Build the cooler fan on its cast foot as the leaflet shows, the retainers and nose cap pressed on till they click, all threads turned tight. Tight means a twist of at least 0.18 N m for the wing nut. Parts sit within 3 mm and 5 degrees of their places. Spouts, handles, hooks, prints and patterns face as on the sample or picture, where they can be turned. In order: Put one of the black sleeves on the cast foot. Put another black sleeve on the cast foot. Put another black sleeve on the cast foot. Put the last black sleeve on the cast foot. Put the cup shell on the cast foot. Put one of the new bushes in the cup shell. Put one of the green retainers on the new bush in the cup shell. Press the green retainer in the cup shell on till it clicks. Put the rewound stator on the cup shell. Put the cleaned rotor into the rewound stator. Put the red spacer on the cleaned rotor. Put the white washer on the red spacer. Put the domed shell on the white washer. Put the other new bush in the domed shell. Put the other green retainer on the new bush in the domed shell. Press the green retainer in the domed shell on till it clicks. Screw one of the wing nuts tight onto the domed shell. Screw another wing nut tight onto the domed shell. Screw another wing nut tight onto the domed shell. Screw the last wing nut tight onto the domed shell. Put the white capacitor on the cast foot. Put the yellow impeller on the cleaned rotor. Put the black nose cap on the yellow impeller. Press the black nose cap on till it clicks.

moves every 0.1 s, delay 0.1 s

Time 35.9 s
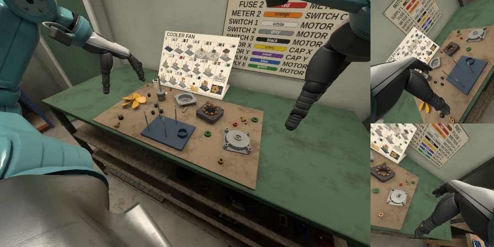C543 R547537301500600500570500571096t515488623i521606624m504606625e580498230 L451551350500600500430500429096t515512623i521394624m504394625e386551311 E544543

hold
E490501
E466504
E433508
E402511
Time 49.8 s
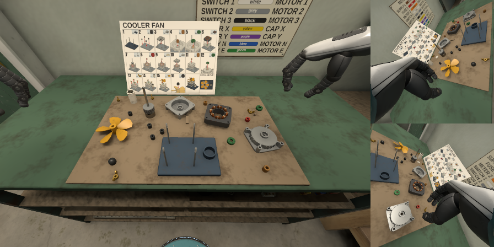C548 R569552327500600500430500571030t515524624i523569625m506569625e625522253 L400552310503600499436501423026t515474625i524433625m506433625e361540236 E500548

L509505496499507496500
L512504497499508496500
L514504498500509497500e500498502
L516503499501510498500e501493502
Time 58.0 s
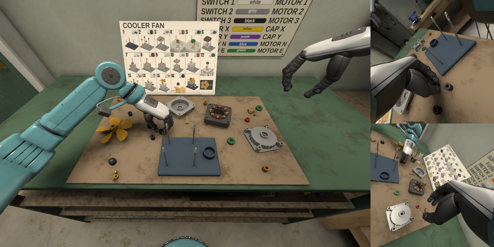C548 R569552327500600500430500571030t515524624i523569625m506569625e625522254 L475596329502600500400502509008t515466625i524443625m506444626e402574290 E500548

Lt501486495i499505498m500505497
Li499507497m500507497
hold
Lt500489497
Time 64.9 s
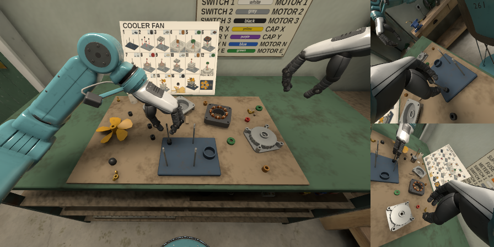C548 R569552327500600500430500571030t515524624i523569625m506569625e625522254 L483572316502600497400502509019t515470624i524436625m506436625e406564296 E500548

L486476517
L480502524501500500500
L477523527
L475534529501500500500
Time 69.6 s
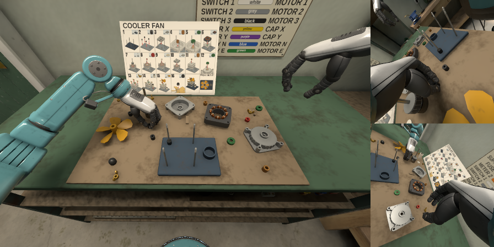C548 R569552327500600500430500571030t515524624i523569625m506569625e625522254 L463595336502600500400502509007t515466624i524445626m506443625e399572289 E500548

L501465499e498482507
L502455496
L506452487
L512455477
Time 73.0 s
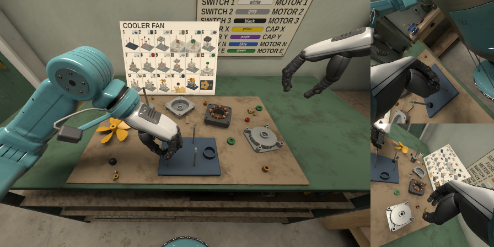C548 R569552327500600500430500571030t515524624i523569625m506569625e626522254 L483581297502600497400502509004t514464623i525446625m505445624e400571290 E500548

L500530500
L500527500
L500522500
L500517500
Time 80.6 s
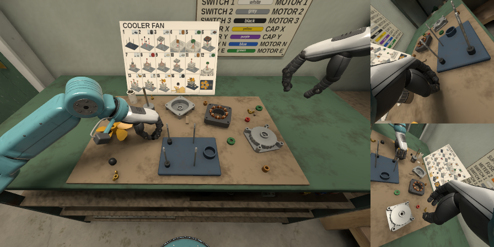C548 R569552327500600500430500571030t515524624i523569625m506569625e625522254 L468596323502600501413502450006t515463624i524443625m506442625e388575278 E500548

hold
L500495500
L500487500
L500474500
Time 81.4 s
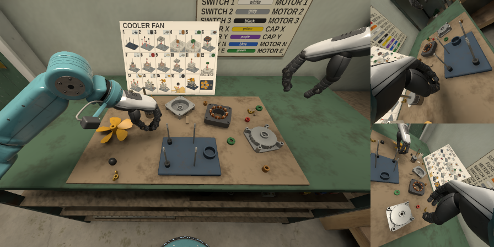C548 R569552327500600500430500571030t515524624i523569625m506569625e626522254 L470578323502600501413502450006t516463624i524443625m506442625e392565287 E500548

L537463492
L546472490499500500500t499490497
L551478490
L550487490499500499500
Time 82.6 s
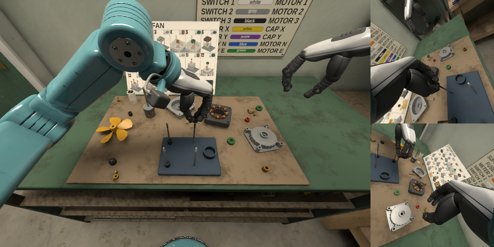C548 R569552327500600500430500571030t515524624i523569625m506569625e625522254 L503566316503600499413502450006t515464624i524443625m506442625e419557302 E500548

hold
L500503499
L500506499
L499507500
L500506500
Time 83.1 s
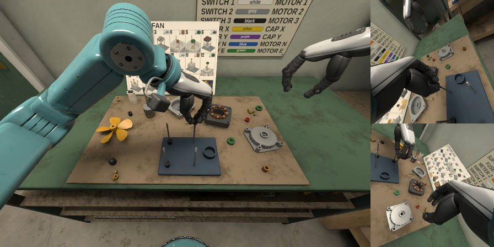C548 R569552327500600500430500571030t515524624i523569625m506569625e625522254 L503568315503600499413502450006t515464624i524443625m506442625e419558302 E500548

L500505500
L500505500
L500506500
L500506500
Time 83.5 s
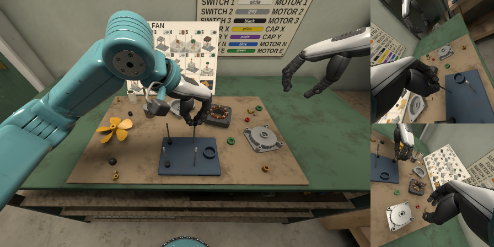C548 R569552327500600500430500571030t515524624i523569625m506569625e625522254 L503569316503600500413502450006t515464624i524443625m506442625e418559301 E500548

hold
hold
hold
L499512500t501485494i498507497m500507497
L499521500t501484494i498508497
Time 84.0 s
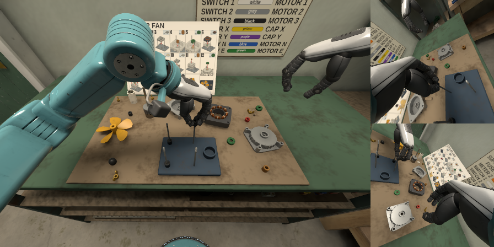C548 R569552327500600500430500571030t515524624i523569625m506569625e625522254 L503570316503600500413503450006t514464624i524443625m506442625e418560301 E500548

L499529499m499508497
L500532500
L500533500
L500533500
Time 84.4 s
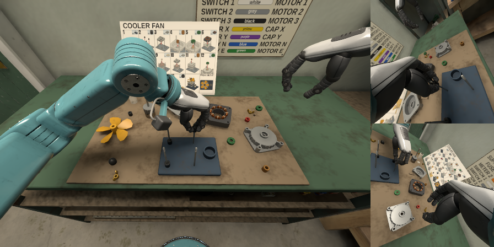C548 R569552327500600500430500571030t515524624i523569625m506569625e626522254 L503580316503600500413503450005t514463623i524444625m505443624e416567299 E500548

L500531500
L499528500
L499522500
L500518500
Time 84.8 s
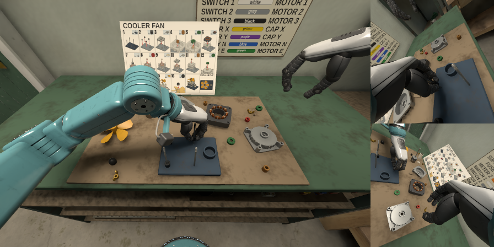C548 R569552327500600500430500571030t515524624i523569625m506569625e626522254 L503589316503600500413503450004t514463623i524444625m505443625e414572296 E500548

L500515500
L500514500
hold
hold
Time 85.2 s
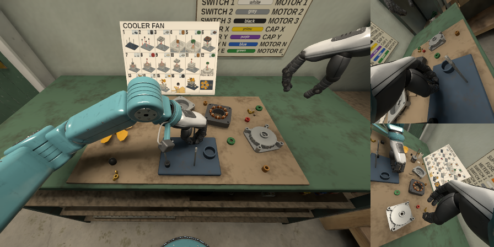C548 R569552327500600500430500571030t515524624i523569625m506569625e626522254 L503593316503600500413503450004t514463623i524444625m505443625e414574295 E500548

L499506501
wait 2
L500503500t503474489i497513495m500513494
L500501500t503475489m500512494
Lt501492497i499504498m500504498
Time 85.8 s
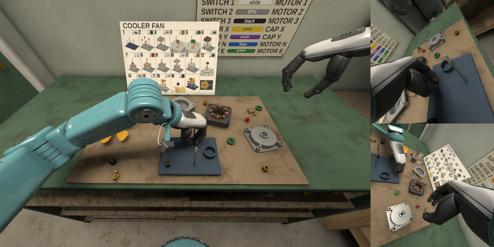C548 R569552327500600500430500571030t515524624i523569625m506569625e625522254 L503593315503600500413502450004t514462623i523444625m505443625e414573295 E500548

L500501500499500500500t500501500i500499500m500500499
Lt500502500i500498500m500499500
Lt500502500i500498500m500498500
Lt500502500i500498500m500498500
Lt500503500i500497500m500497500
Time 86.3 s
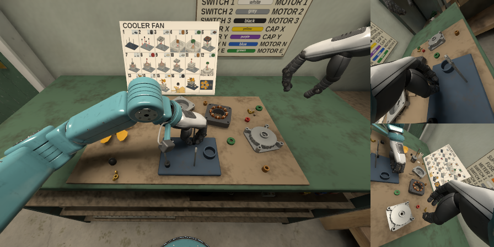C548 R569552327500600500430500571030t515524624i523569625m506569625e625522254 L503593315503600499413502450010t514465623i524441625m505440625e414573295 E500548

Lt500502500m500497500
Li500498500
Li500499500
Lt501501500i500499500
Lt501502500i500499500m501500500
Lt501502501m501499501
hold
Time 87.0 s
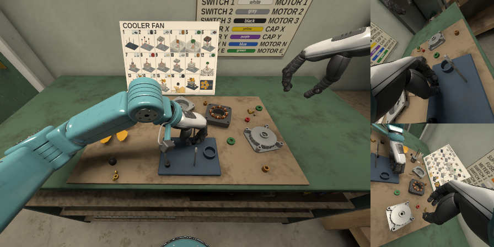C548 R569552327500600500430500571030t515524624i523569625m506569625e625522254 L503593315503600499413502450017t515469624i524438625m506437625e414573295 E500548

L500496501t500501501i500499501
L500488501
L500476500
L500464499
L500455500
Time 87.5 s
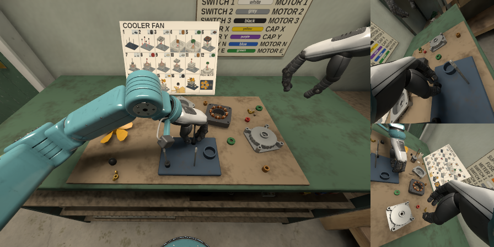C548 R569552327500600500430500571030t515524624i523569625m506569625e625522254 L503586315503600499413502450018t515470625i524437626m506436626e416569298 E500548

L500450500
L497448502500501500500
L492448505500502500500
L481456512500504500500t500504500i500496500m500497500
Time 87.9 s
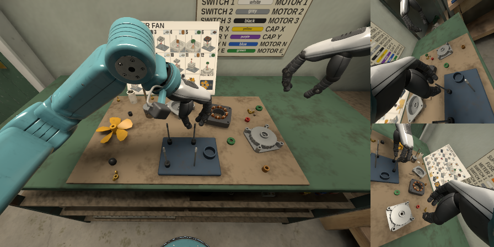C548 R569552327500600500430500571030t515524624i523569625m506569625e625522254 L502566316503600499413502451018t515470625i524437626m506436626e419556302 E500548

L469471520500506500500
L459487526500508500500
L455499528500509501500
L455505529501509501500
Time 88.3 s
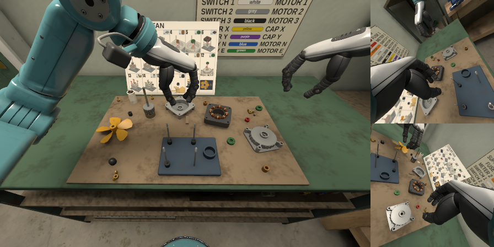C548 R569552327500600500430500571030t515524624i523569625m506569625e626522254 L489555324503600499409502459025t515473625i524433626m506434626e410553300 E500548

L455507529501509500500
L455508529501509500500
L455508529501509501500
L455508529501509501500
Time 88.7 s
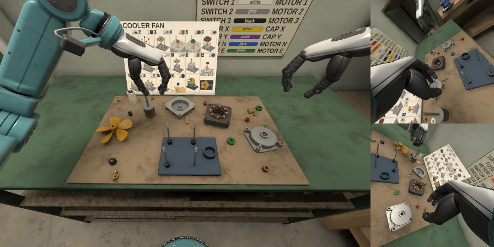C548 R569552327500600500430500571030t515524624i523569625m506569625e626522254 L470558336503600500404502471025t515473625i524433626m506434626e402554296 E500548

L455507529501509501500
L456510528501509500500
L457516527501508501500
L463527524501507501500
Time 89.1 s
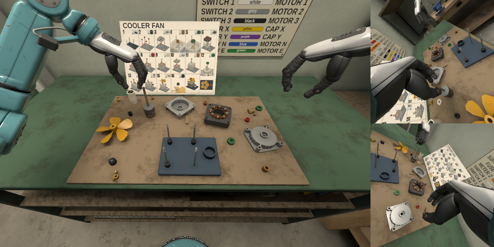C548 R569552327500600500430500571030t515524624i523569625m506569625e625522254 L451562348503600500401503484026t515474625i524433626m506434626e400553295 E500548

L472538518501506501500
L482545512500504501500
L491545506e496517494
L498538502e495515493
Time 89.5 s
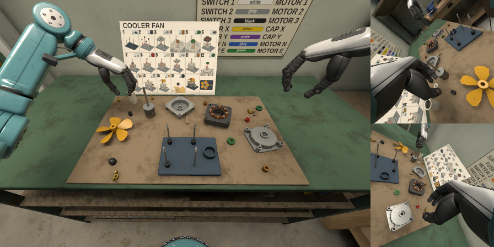C548 R569552327500600500430500571030t515524624i523569625m506569625e626522254 L441577355502600500400502491026t515474625i524433626m506434626e399558294 E500548

L500527500
L500515500
L500506500
hold
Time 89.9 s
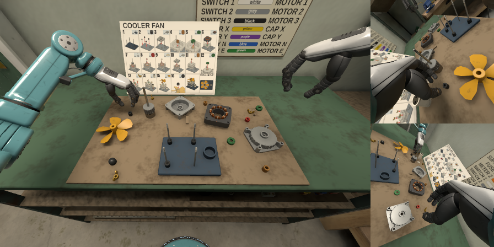C548 R569552327500600500430500571030t515524624i523569625m506569625e625522254 L440587355501600500400501491026t515474625i524433626m506434626e398562292 E500548

hold
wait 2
L500506497
L500511495
L500515493500501500500
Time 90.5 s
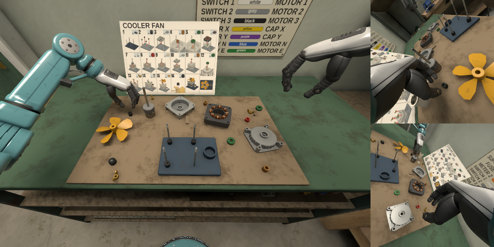C548 R569552327500600500430500571030t515524624i523569625m506569625e625522254 L440590354501600500400501491026t515474625i524433626m506434626e397563291 E500548

L500516493
L500515495
L500511498
L500506500
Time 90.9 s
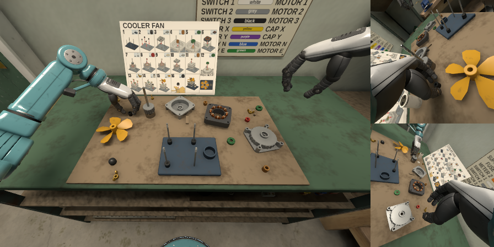C548 R569552327500600500430500571030t515524624i523569625m506569625e626522254 L441595352502600500400502492026t515474625i524433626m506434626e396567289 E500548

hold
hold
Lt500495500i500505500m500503500
Lt500493500i500507500m500506500
Li500507500
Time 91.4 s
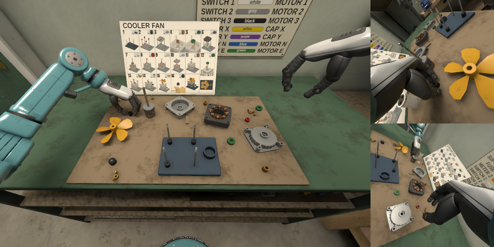C548 R569552327500600500430500571030t515524624i523569625m506569625e625522254 L440596352501600500400501492021t515471625i524435626m506435626e396567289 E500548

Lt500494500i500507500m500506500
Lt500495500i500507500m500506500
Lt500495500i500507500m500506500
Lt500498499i500504499m500501499
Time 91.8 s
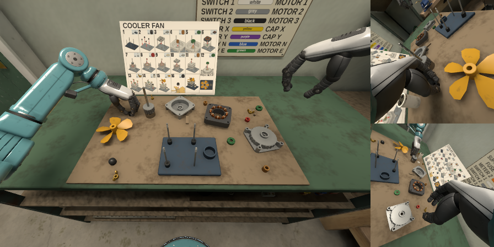C548 R569552327500600500430500571030t515524624i523569625m506569625e625522254 L440596352501600500400501492009t515466625i524443627m506442626e396567289 E500548

Lt501493498i499504498m500502498
Lt502487496i498506497m500504497
Lt502484495i498507497m500506497
Lt502486495
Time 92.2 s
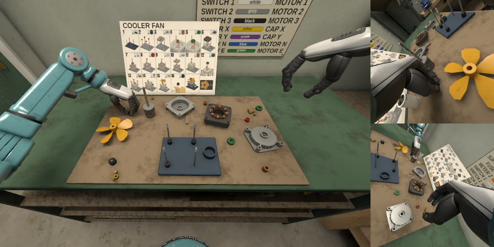C548 R569552327500600500430500571030t515524624i523569625m506569625e625522254 L440596352501600500400501492006t515464625i524444626m506443625e396567289 E500548

Lt501486495i498508497m499507497
hold
hold
L500491500
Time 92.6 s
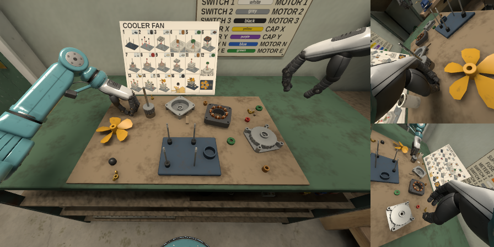C548 R569552327500600500430500571030t515524624i523569625m506569625e625522254 L440596352501600500400501492005t515463624i524445626m506442625e396567289 E500548

L500481500
L501468500
L502459498
L508453492
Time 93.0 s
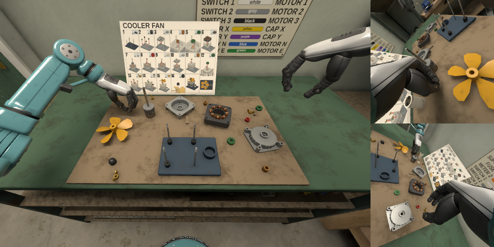C548 R569552327500600500430500571030t515524624i523569625m506569625e625522254 L441587352501600500400501492005t515463624i524445626m506442625e396562291 E500548

L516454485
L526464477
L534476470
L538487466499500499500e499503499
